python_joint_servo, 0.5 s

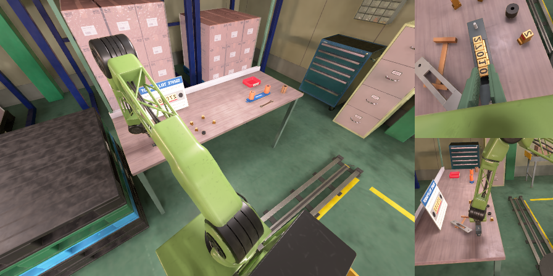R joints -2 59 107 -66 44 -21, 816 -124 43, -7 -64 -76, -99 11 1, 18. Torso joints 816. Base. Camera 2 145 886, 53 -42 -73, -62 -78 0
arm.servo_j([-0.039, 1.029, 1.861, -1.149, 0.773, -0.368])
arm.gripper.move(0.018)
torso.move(0.816)
base.move(0.000, 0.000, 0.000)

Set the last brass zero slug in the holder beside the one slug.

arm.servo_j([-0.037, 1.033, 1.861, -1.155, 0.771, -0.363])
arm.gripper.move(0.010)
